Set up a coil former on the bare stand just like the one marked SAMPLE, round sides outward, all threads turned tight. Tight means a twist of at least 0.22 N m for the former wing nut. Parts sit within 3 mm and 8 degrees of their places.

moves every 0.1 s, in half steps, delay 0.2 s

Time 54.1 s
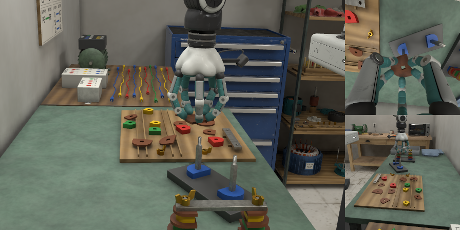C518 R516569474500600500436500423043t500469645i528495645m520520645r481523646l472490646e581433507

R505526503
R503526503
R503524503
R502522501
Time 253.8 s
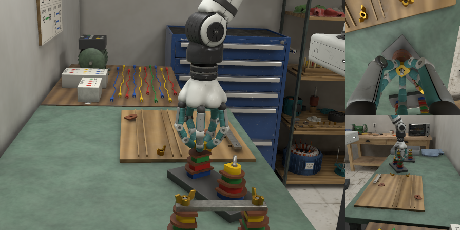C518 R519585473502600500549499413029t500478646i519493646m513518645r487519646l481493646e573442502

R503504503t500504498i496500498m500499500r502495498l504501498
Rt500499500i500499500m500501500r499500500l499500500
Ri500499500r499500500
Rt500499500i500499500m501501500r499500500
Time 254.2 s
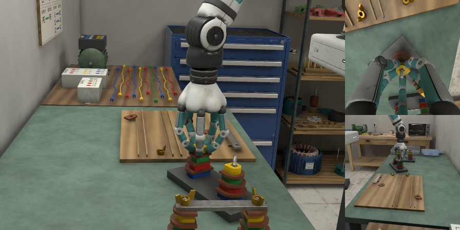C518 R519587473501600500549499413030t500477646i520494647m513519645r487519647l481494646e572443501

Ri501500500l500499500
Rt500497500i503499500m503502500r498502500l498499500
Rt500494500i508497499m505506500r496505499l491497499
Rt500493500i509497500m506507501r495507499l490497500
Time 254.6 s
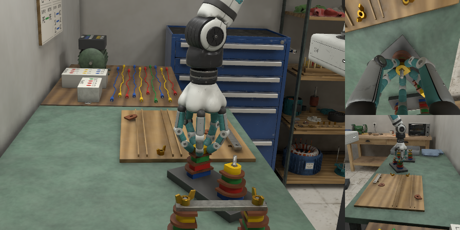C518 R519587473502600500549499413033t500475647i521493647m514520645r485521647l479493647e572443501

Rm504506501r497504499
Rm502503501r498502500
Rm500500501
hold
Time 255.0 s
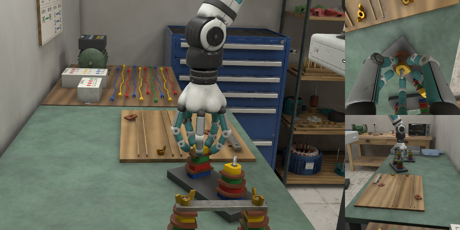C518 R519587473502600500549500413048t500469647i529490647m519526646r481526646l471490647e572443501

Rm499499500
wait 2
R500480502
R500458502t500501500i500501500m499499500r501499500l501500500
R500430508500502500500
R494412520502506500500
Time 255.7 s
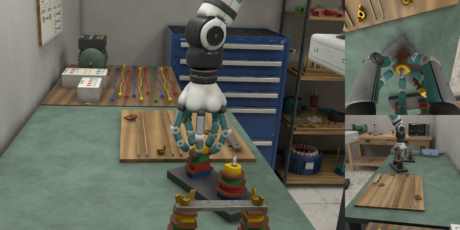C518 R519586473502600500549500413049t500468647i530490647m519526647r481526646l469490647e573442502

R478414548502510500500
R463432578503514497500
R453460599503518495500
R449484606503520497500
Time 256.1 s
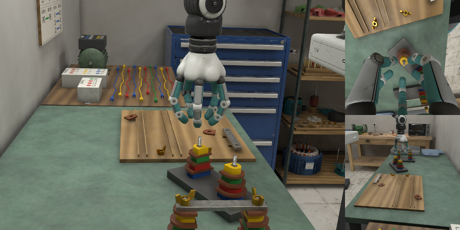C518 R516569478501600501545500411047t500469646i530491647m518526647r481526646l470490647e580434508

R449496608505522497500
R449498608505522497500
R450498610505524497500
R450498610505526495500
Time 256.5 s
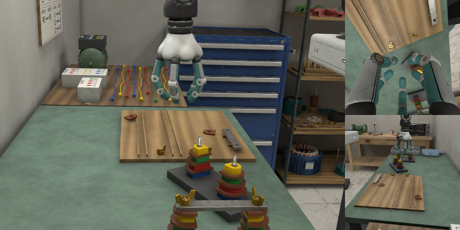C518 R505564501505600503531501405046t500469646i530491647m518525647r482525646l470490647e576434518

R447500609503526495500
R447500609503526497500
R450500610505526497500
R450500610505526495500
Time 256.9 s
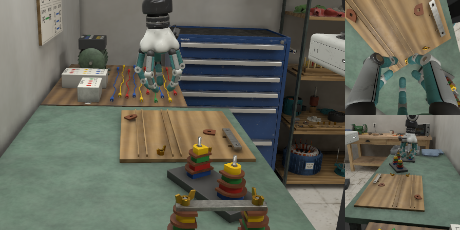C518 R493564524509599504513503401046t500469646i530491647m518525647r482525646l470490647e568439527

R449510608503526495500
R449520606503524495500
R450534604503522495500
R453548599503522497500
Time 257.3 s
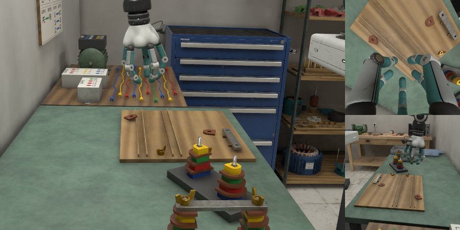C518 R482565548514599504493505400046t500469646i530491647m518525647r482525646l470490647e559449538

R461564587503520497500
R466574574501518498500
R477578551501514498500
R486572530502508500500
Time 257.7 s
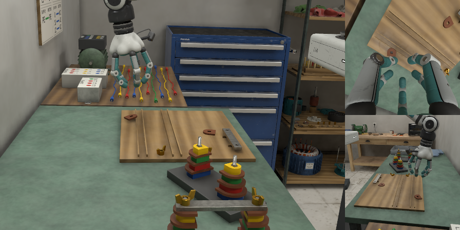C518 R471576570519598503477508403046t500469646i530491647m518525647r482525646l470490647e549469548

R495548513502504501500
R501526504500504502500
hold
R502502500
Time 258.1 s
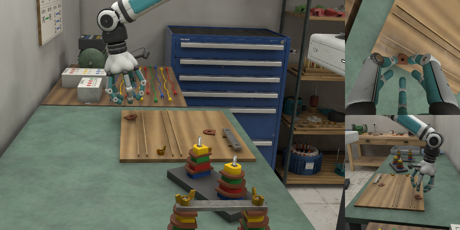C518 R467591578521598502469509405046t500469646i530491647m518525647r482525646l470490647e545487553

hold
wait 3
R501498498
R501498496
hold
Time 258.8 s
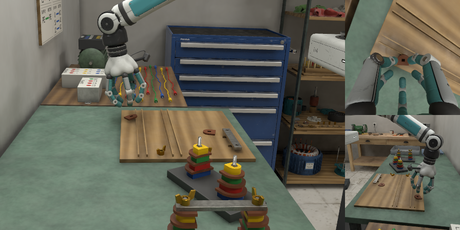C518 R467592578520598502468508406046t500469646i530491647m518525647r482525646l470490647e545488553

hold
hold
R508514500
R512530499
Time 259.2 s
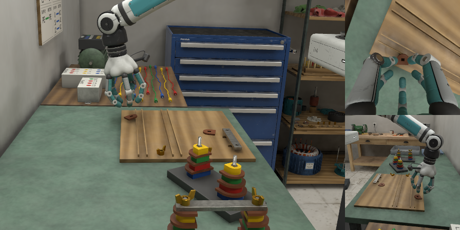C518 R467592577520598502468508405046t500469646i530491647m518525647r482525646l470490647e545488553

R513536501
R511530502
R508526500
R508522498
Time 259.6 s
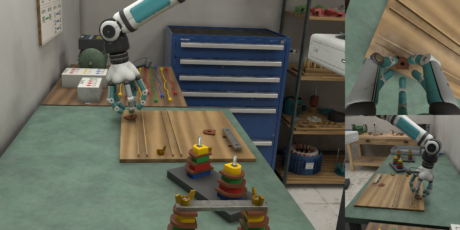C518 R469599578520598502468508406046t500469646i530491647m518525647r482525646l470490647e544490553

R506516501
R504510501
hold
hold
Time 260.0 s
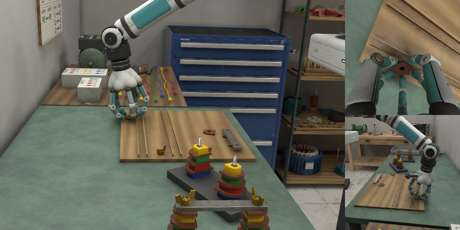C518 R470603578520598502468508406046t500469646i530491647m518525647r482525646l470490647e544492553

Rt500501500i498500500m499499500r500499501l502501500
Rt500505500i494501500m497496500r502497501l505502500
Rr502496500
Rt500505500i494502500m497496500r503496500l505502500
Rt500505500i494502500m497496500r503496500l505502500
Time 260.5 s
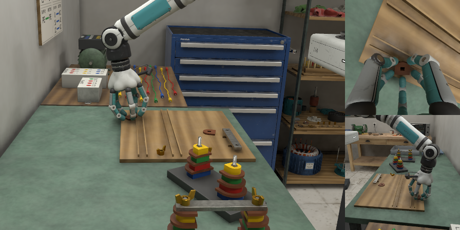C518 R470603578520598502468508405041t500472647i527491647m517523647r483524647l473491647e544493553

Rt500505500i494502500m497496500r503496500l505502500
Rt500505500i499500499m500500499r503496500l500500499
Rt500501499i496501498m498497498r501498499l504501498
Rt500505497i490503495m495492496r504494496l510503496
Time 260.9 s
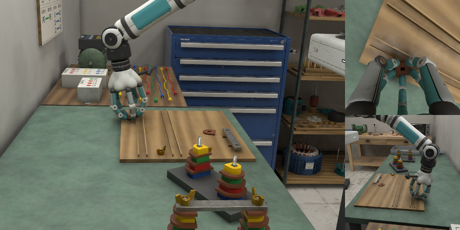C518 R470603578520598502468508406033t500477647i523492648m515521647r486520647l476492648e544493554

Ri489504495m494492496r505493496l510503496
Rt500505498m495493497l508503497
Rt500503499m495494497l508504496
Rt500502499i491503496m494493496r504495497l509504495
R502502500t500503499i490504496m494492496r505494496l511505495
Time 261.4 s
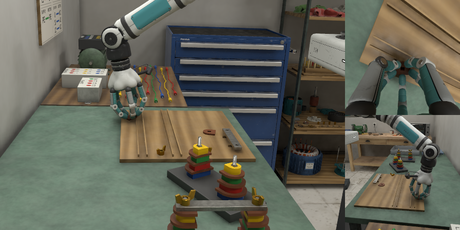C518 R470603578520598502468508406026t500481645i520493646m514518646r487517645l478492647e544493553

R502500500t500504498i489504495m493491495r506493495l512505494
R504498499i488505494m492490494r507492495l513505493
R504496499t500505497i487505493m491489493r507491494l514506493
R502494501t500506497i486506493m491488493r508490494l515506492
R502490501
R502484500i486506492
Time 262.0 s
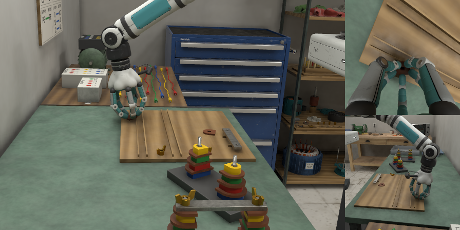C518 R470603577520598502468508405025t500482645i520493646m514518646r487517645l479492647e544492553

R502478500
R502472500
R502468500
R502466500
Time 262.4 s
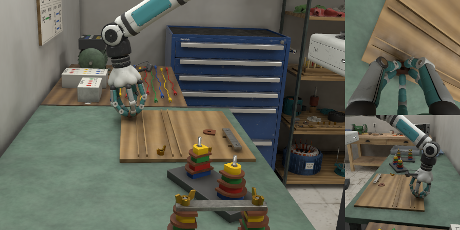C518 R470600578520598502468508406025t500482645i520493646m514518646r488517646l479492646e544490553

R502468500
R502478500
hold
R502498500
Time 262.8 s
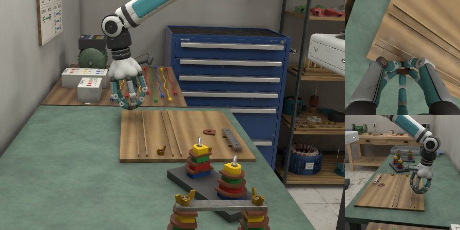C518 R470593578520598502468508406025t500482645i520493646m514518646r488517646l479492646e545485553

hold
R502496500
R504480499500502500500
R505460495500506500500
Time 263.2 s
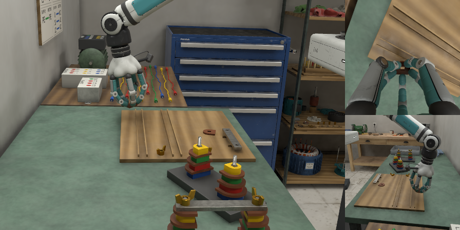C518 R470593577520598502468508405025t500482645i520493646m514518646r488517646l479492646e545484553

R512436481500512502500
R522420460500518502500
R533414439500524502500
R544424422499528502500
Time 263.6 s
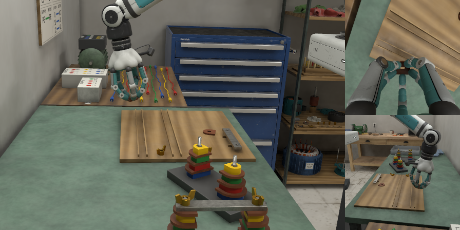C518 R471585576520598501464508407025t500482645i520493646m514518646r488517646l479492646e547477552

R549438409499532504500
R551454402501534504500
R554468397500536502500
R554480395499538502500
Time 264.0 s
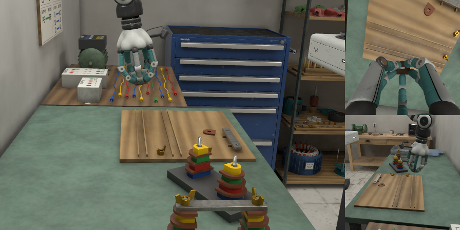C518 R479569559516599497445507417025t500482645i520493646m514518646r488517646l479492646e556456545

R556490395501540504500
R556496395501542504500
R556498395501542504500
R556498397501542504500
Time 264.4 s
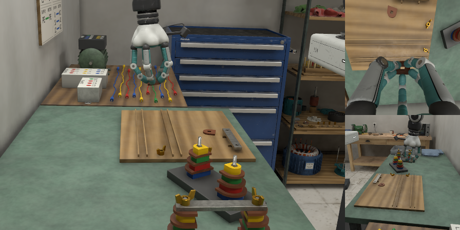C518 R491564536512599495423506436025t500482645i520493646m514518646r488517646l479492646e566442535

R556498397501542504500
R556498397503542503500
R556498395502542501500
R556498395502540501500
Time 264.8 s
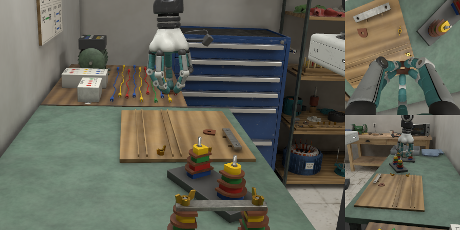C518 R503564513507600493407504464025t500482645i520493646m514518646r488517646l479492646e575434525

R554498397502538501500
R554496397502538501500
R556498397502536501500
R556498395502534501500
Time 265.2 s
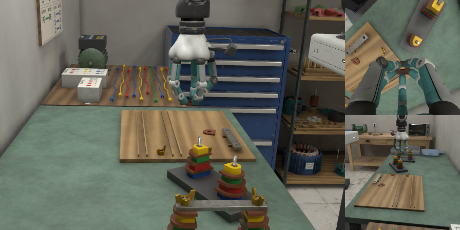C518 R514564489503600495400503494025t500482645i520493646m514518646r488517646l479492646e582430515

R556498397500532502500
R553498401500528502500
R548498413500520500500
R539498429500514500500
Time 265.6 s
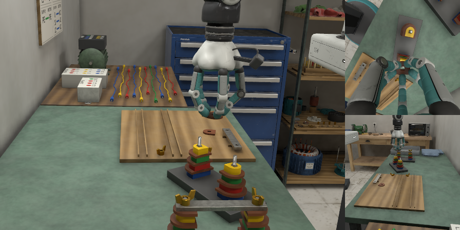C518 R526564466500600497402501520025t500482645i520493646m514518646r488517646l479492646e588429506

R525496455500510500500
R513498478
R506498492
hold
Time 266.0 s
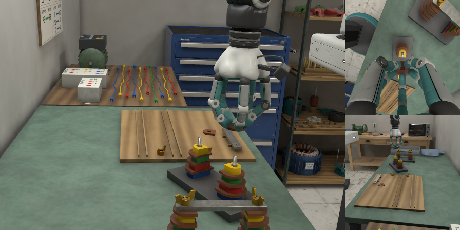C518 R535564450499600499405500532025t500482645i520493646m514518646r488517646l479492646e591431499

hold
hold
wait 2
R501498504500502500500
R501498506
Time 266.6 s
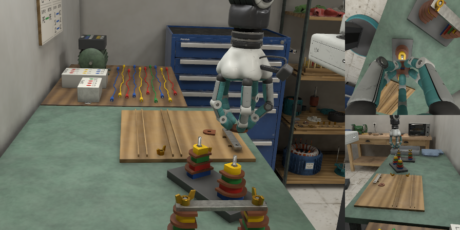C518 R535564448500600498405500532025t500482645i520493646m514518646r488517646l479492646e591431498

hold
hold
R502498501
R502502501
R502518501500502498500
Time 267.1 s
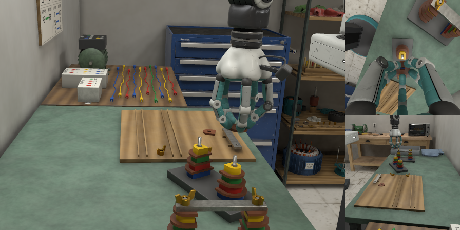C518 R535564449500600498406500533025t500482645i520493646m514518646r488517646l479492646e591431498

R502534501501502496500
R500540500501502496500
R500540500500502498500
R503536503
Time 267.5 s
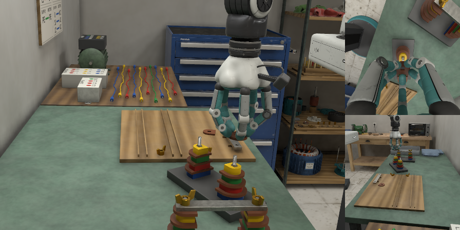C518 R535569449502600499406502534025t500482645i520493646m514518646r488517646l479492646e589433496

R503528503
R503524503
R502522501
R502520501
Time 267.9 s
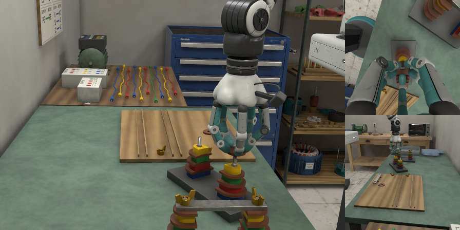C518 R535577449502600499406503534025t500482645i520493646m514518646r488517646l479492646e585437493

R500518502
R500516502
R502512501
R502504501t500501499i492504495m494493495r504495496l509504495
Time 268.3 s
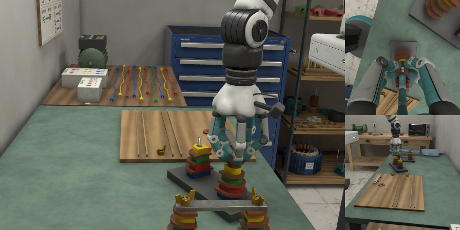C518 R535582449502600499406503534025t500482645i520493646m514518646r488517646l479492646e583439491

Rt500493500i503500498m500502498r498503499l499501498
Rt500487502i510498500m504508500r494509501l491499500
Rt500487502i512497501m505509501r493510501l490498500
Ri509497502r495507502
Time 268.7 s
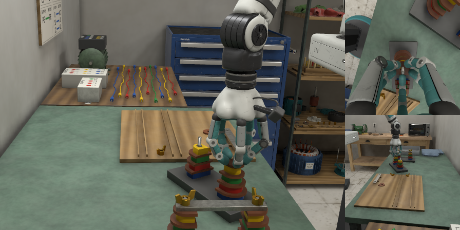C518 R535583449502600499406503534029t500478644i520493645m514518645r487518645l478492646e582440491

Rl496499501
hold
hold
Rl501500500
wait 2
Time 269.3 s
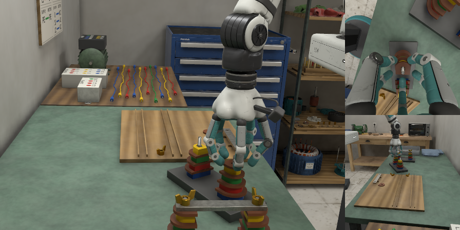C518 R535583449502600499406503534049t500468646i531490647m519526646r481526647l469490647e582440491

R500482502
R501460504t500501500i498501500m499499500r501498500l502501500
R500436518t500502500i499500500r501499500l501500500
R498422537500498500500t500506498i490503496m494492497r506492496l509503496
R493428569500496500500t500501500i498501500m500499500r501498500l502500500
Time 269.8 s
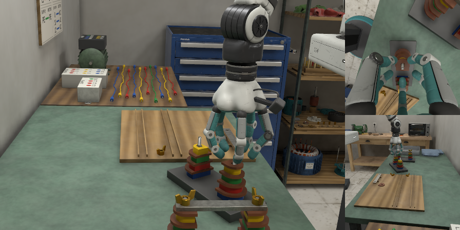C518 R535578449502600499406503534048t500468646i530490647m519526646r481525647l470490647e584438492

R490448597500496500500i499501500m500499500r501499500l501500500
R487474612502496500500t500507497i491503496m494492496r506492496l509503496
R488492618502496500500t500500501i501500501m500501501r499501501l499500501
R493498619502494500500t500501500i498501500m499498500r501498500l502501500
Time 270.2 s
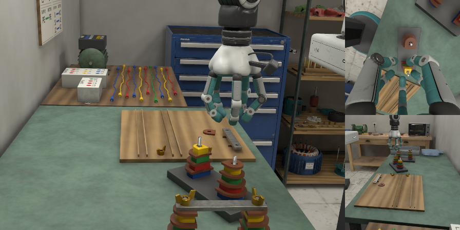C518 R533564466502600498405502532041t500470646i526492646m517523646r484522646l474491646e590429504

R495498620502494501500t500497502i506498503m503504503r496505503l495498503
R497500620502494501500r498503501
R499500619502494501500l497499501
R499500621502494501500
